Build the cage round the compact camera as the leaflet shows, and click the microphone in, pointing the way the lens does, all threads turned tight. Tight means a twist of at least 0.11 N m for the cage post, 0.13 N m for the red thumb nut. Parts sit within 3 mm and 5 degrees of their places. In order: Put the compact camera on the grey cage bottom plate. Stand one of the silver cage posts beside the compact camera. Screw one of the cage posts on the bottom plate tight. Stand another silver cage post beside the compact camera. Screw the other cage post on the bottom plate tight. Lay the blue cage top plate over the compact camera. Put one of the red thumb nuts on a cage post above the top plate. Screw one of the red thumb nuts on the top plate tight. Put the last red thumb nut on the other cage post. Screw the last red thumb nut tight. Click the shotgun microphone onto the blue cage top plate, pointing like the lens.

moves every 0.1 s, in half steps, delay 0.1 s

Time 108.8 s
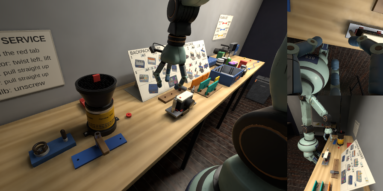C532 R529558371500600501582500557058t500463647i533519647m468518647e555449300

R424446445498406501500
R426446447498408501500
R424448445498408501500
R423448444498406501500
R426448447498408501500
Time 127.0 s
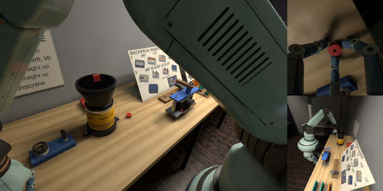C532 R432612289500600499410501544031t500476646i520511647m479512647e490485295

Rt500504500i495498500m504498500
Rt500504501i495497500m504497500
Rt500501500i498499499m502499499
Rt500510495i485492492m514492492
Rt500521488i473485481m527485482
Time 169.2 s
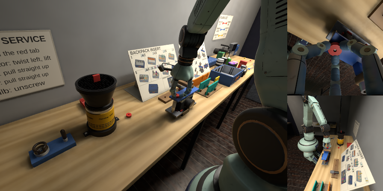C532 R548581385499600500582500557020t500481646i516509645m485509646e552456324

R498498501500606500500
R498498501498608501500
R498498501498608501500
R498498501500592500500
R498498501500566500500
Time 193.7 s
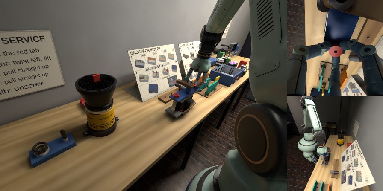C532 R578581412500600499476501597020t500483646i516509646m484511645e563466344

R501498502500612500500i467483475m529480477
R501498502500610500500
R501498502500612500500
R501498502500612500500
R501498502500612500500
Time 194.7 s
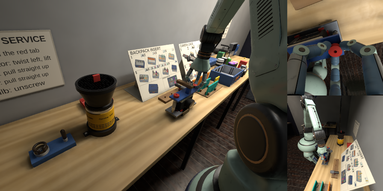C532 R578581412500600501596500472020t500483646i516509645m484509645e563466344

R502498499498612501500
R502498499498610501500
R502498499500610500500
R502498499499610498500
R502498499500604500500
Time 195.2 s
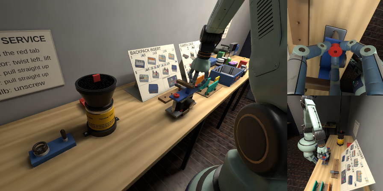C532 R578581412501600501525500403020t500483646i516509645m484509645e563466344

R502498499500568500500
hold
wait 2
Rt500514493i483490490m517489490
Rt500499500i499500500m501500500
Rt500498500i502501500m498501500
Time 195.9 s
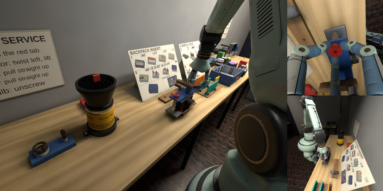C532 R578581412501600501495501400022t500482646i516510646m483510646e563466344

Rt500496500i503502500m497502500
Rt500495500i504503500m496502500
Rt500494500i505502500m496503500
Rt500496500m498502500
hold
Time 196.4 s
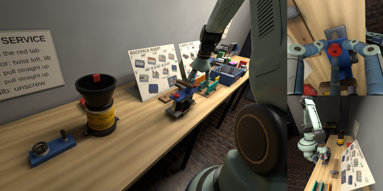C532 R578581412501600501495501400035t500474646i521512646m478513646e563466344

R499500498500476500500
R499500498500432500500i500500501m500500501
R500500500500400500500
R501500502500388500500
R500500500500388500500
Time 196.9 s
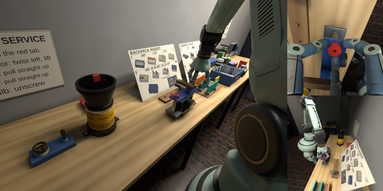C532 R578581412500600501557500418036t500474646i522513647m477513647e563466344

R500500500500390500500
R500500500502390499500
R500500500503388500500
R500500500500388500500
R500500500500388500500
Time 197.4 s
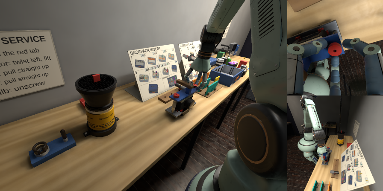C532 R578581412500600501600500507036t500474646i522513647m478513647e563466344

R498500501500388500500
R500500500500390500500
R500500500500388500500
R500500500500388500500
R500500500502390499500
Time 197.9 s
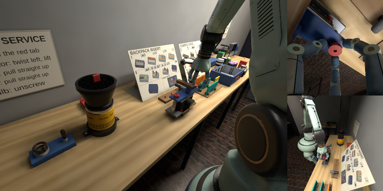C532 R578581412499600500544501590036t500474646i522513647m478513647e563466344

R500500500502388499500
R500500500500390500500
R500500500500388500500
R500500500500388500500
R500500500500388500500
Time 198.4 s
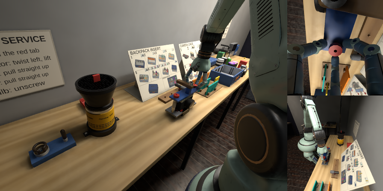C532 R578581412500600499444500583036t500474646i522513647m478513647e563466344

R500500500500388500500
R500500500502390499500
R500500500502388499500
R500500500500388500500
R500500500500390500500
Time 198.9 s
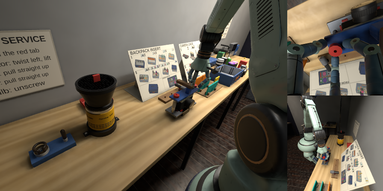C532 R578581412500600499400500492036t500474646i522513647m478513647e563466344

R500500500502390499500
R500500500502386499500
R500500500500388500500
R500500500500414500500
R500500500500458500500
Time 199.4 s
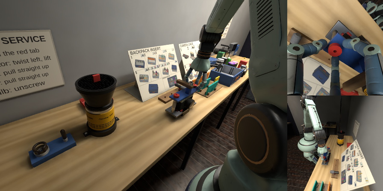C532 R578581412501600500451500413036t500474646i522513647m478513647e563466344

hold
hold
Rt500504501i495497500m505497500
hold
Rt500505500i495497500m505497500
Rt500506500i495497500m505497500
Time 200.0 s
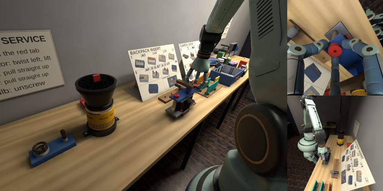C532 R578581412501600500454500411028t500477647i518510647m481511647e563466344

Rt500506500i499500500m501499500
Rt500501500i498499499m502498499
Rt500511494i484491491m516491491
Rt500521488i472484481m528484481
R500500500500506500500t500528482i465480472m535480472
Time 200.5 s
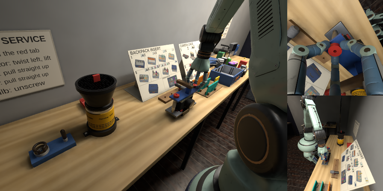C532 R578581412501600500454500411022t500481646i516509646m483510646e563466344

R500498500500546500500t500527484i467481474m534481474
R500498500500588500500t500526484
R500498500500608500500m533480474
R500498500500612500500i466482474
R500498500500610500500
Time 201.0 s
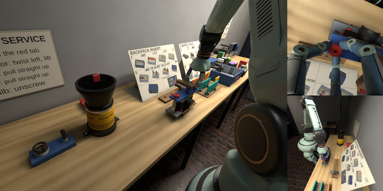C532 R578581412501600499406501466020t500482646i517508646m485511646e563466344

R500498500500612500500i465483474m531479475
R500498500498612501500
R500498500498612501500
R500498500500612500500
R500498500500612500500
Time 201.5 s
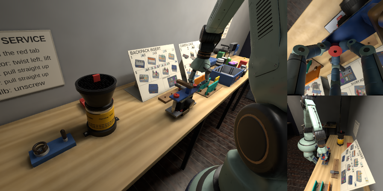C532 R578581412500600499423501564020t500482646i516508646m485510646e563466344

R500498500500612500500
R500498500500612500500
R500498500500612500500
R502498499498612501500
R500496500498612501500
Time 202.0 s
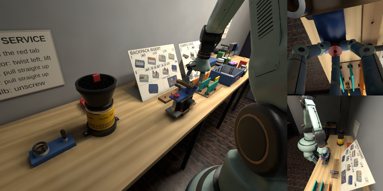C532 R578581412499600499518501598020t500482646i516508646m485510646e563466344

R500498500500612500500
R500498500500612500500
R502496499500610500500
R502496499500612500500i465484474m531478475
R500498500500612500500
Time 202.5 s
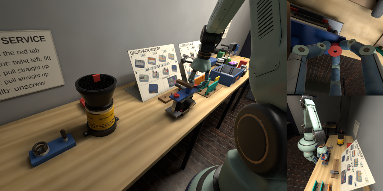C532 R578581412500600500594500534020t500482646i516508646m485510646e563466344

R500498500500612500500
R502496499498612501500
R502496499498610501500
R502496499500610500500
R500496500500612500500
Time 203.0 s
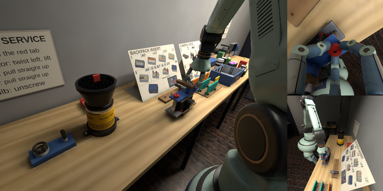C532 R578581412500600500577500436020t500482646i515509646m484509646e563466344

R500496500500612500500
R500496500500612500500
R500496500500606500500i467482474m533480474
R500496500500566500500
R500496500500524500500
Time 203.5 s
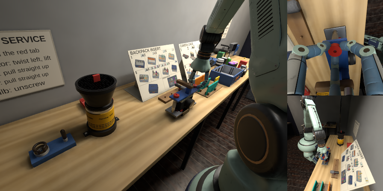C532 R578581412501600500496500400020t500482646i515509646m483509646e563466344

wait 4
R500494500
hold
Rm533481474
hold
hold
Rt500514493i481490489m519489489
Rt500499500i499500500m500499500
Rt500498500i502501500m498501500
R500494500t500496500i503502500m497501500
Rt500494500i505503499m496502499
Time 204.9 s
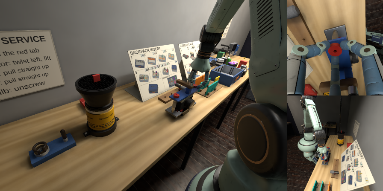C532 R578580412501600500495500400026t500480646i517511647m481511647e563466344

Ri506503499m495503499
Ri504502500m497502500
hold
R499502498500476500500
R499500498500432500500
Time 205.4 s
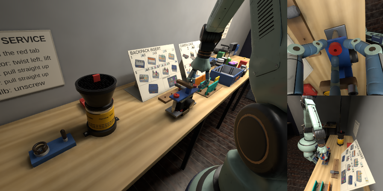C532 R578580412501600500497500400037t500474646i523514646m477513647e563466344

R500500500500400500500i500499500
R502500499500388500500
R502500499502388499500
R500500500503388500500
R500500500500388500500
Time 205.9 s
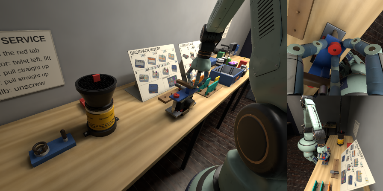C532 R578580412500600501579500439036t500474646i523513646m477513647e563465343

R500500500500388500500
R500500500500388500500
R500500500500388500500
R500500500500388500500
R501500502502388499500
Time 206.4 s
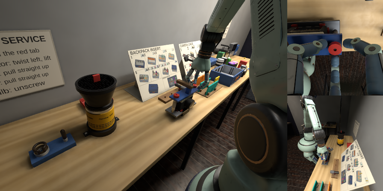C532 R578580412499600500592500538036t500474646i523513646m477513647e563466344

R501500502502388499500
R500500500500388500500
R498500501500388500500
R500500500500388500500
R500500500500388500500
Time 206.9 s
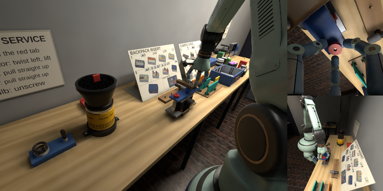C532 R578580412499600500513500599036t500474646i523513646m477513647e563466344

R500500500500390500500
R500500500500388500500
R500500500502388499500
R500500500502388499500
R499500498500388500500
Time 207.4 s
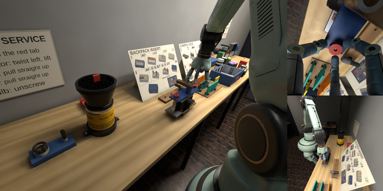C532 R578580412500600499421500561036t500474646i523513646m477513647e563466344

R500500500500388500500
R500500500500388500500
R500500500502388499500
R500500500502388499500
R500500500500388500500
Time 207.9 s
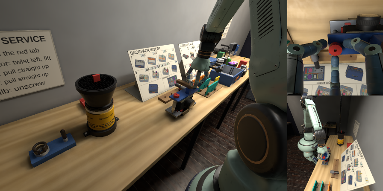C532 R578580412501600500407501462036t500474646i523513646m477513647e563466344

R500500500500388500500
R500500500502412499500
R500500500502458499500
hold
R500500500
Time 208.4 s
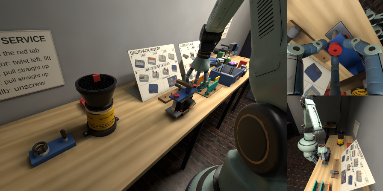C532 R578580412501600500455501411036t500474646i523513646m477513647e563466344

hold
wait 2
R500502500
R500504500
hold
hold
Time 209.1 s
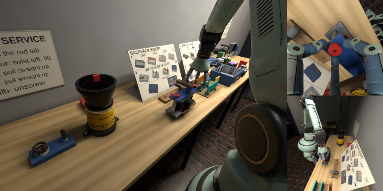C532 R578581412501600500454501411036t500474646i523513646m477513647e563466344

hold
Rt500504500i496498500m504497500
hold
Rt500504500i496498500m505497500
Rt500504500i496498500m505498500
Rt500504500i496498500m505498500
Rt500504500i496498500m501500499
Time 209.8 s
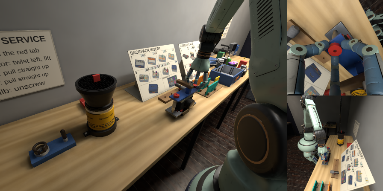C532 R578581412501600500454501411026t500479646i518510647m482510647e563466344

Rt500504498i493496497m508496496
Rt500515492i480489488m521488487
Rt500519489i475486483m527485483
Ri476486484
R500498500500524500500t500518491m525486484
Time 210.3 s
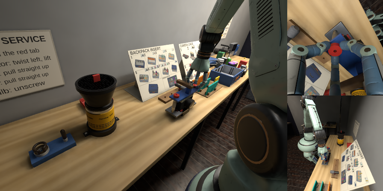C532 R578581412501600500454501411021t500482645i516509646m484510646e563466344

R500498500498570501500i477487485
R500498500498600501500
R502498499500610500500t500519490i474488483m524483483
R502498499500610500500t500521488i471486480m527481480
R500498500500610500500t500524486i468484477m530480477
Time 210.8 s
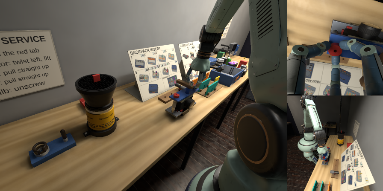C532 R578581412501600499403501476021t500482645i516509646m484510646e563466344

R500498500498612501500t500525485i467483475m532480475
R500498500498612501500
R500498500500612500500
R500498500500610500500
R500498500500612500500
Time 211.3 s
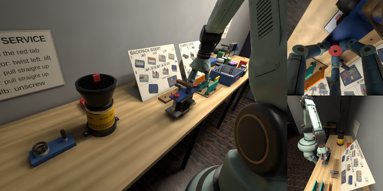C532 R578581412500600499431500572021t500482645i517508646m485510646e563466344

R500498500498612501500
R500498500498612501500i467484475m530479475
R500498500500610500500
R500498500500610500500
R500498500500612500500
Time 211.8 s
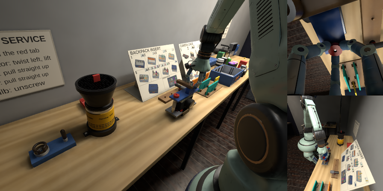C532 R578581412499600500528500596021t500482645i516509646m484509646e563466344

R500498500500612500500
R500496500500612500500
R500496500500612503500
R500498500500612503500
R502498499500612500500
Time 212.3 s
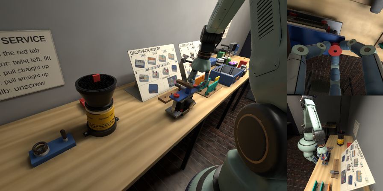C532 R578581412499600500597501524021t500482645i516509646m484509646e563466344

R500496500499612498500
R500496500500612500500
R500498500500612500500
R502496499500610500500
R500496500500614500500
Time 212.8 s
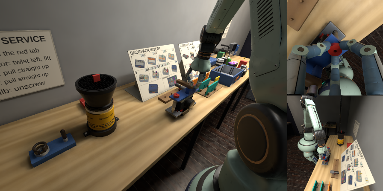C532 R578581412500600501570500428021t500482645i516509646m484509646e563466344

R500496500500614500500
R502496499498612501500
R502496499500588500500
R500496500500542500500
hold
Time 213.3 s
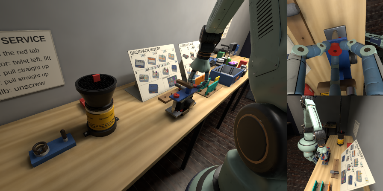C532 R578581412501600500495500400021t500482645i516509646m484509646e563466344

Rt500520489i472488482m525482482
R500496500500500500500t500517491i475489485m522484485
Rt500509496i487494494m512491494
Rt500501500i500499500m501500500
Rt500498500i502500500m499501500
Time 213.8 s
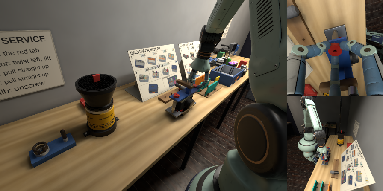C532 R578581412501600500495500400023t500481646i517510646m483509647e563466344

Rt500496499i503501499m497502499
Rt500496499i503502499m497502499
hold
Ri503501500m497502500
Rt500499501i502501501
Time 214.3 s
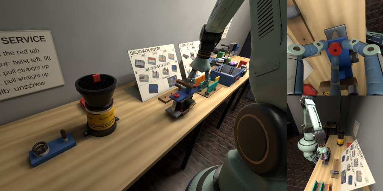C532 R578581412501600500495500400032t500476645i521512646m479512646e563466344

R502502499500476500500t500498501i502501501
R502500499500432500500t500498501
R500500500502400499500i501501500
R500500500502390499500i501501500m499500500
R500500500500388500500
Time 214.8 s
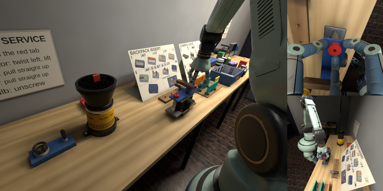C532 R578581412501600501555500417036t500474646i523513646m478513646e563466344

R500500500500388500500
R500500500500390500500
R500500500500390500500
R500500500501390502500
R500500500501388502500
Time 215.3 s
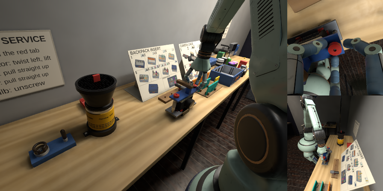C532 R578581412499600501600501507037t500474646i523513646m477513646e563466344

R500500500502390499500
R500500500502388499500
R500500500500390500500
R500500500500388500500
R500500500500390500500
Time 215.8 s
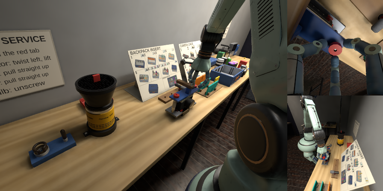C532 R578581412499600500545501589037t500474646i523513646m477513646e563466344

R500500500502390499500
R500500500502388499500
R500500500500388500500
R498500501500390500500
R500500500502390499500
